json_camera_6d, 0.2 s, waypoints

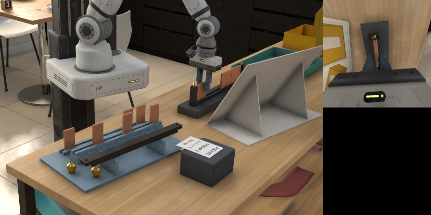R 154 -78 1794, -5 92 39, -78 -27 56, 24. Base. Camera 732, 4 -92 -40
{"arm": {"position": [0.154, -0.078, 1.794], "rotation": [-0.619, 0.279, -0.734, -0.784, -0.273, 0.557], "gripper": 0.024}, "base": [0.000, 0.000, 0.000]}

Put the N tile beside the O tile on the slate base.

{"arm": {"position": [0.155, -0.096, 1.786], "rotation": [-0.620, 0.286, -0.731, -0.784, -0.275, 0.557], "gripper": 0.024}, "base": [0.000, 0.000, 0.000]}
